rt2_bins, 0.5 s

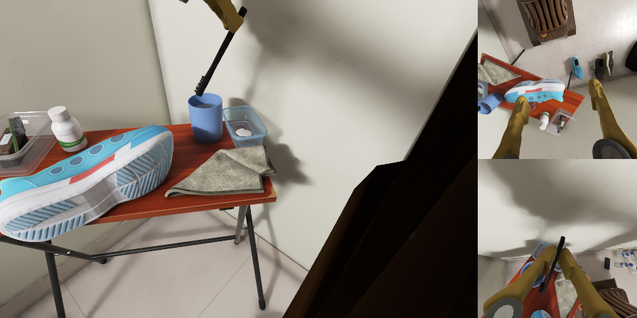R 473 -440 265, -18 -64 -75, -95 30 -3, 5. L 430 -8 309, 0 0 -100, 0 100 0, 100. Camera 142 -65 364, 48 -59 -65, -76 -64 1

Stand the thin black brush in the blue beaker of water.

0 154 116 123 96 143 136 255 128 128 128 128 128 128 0
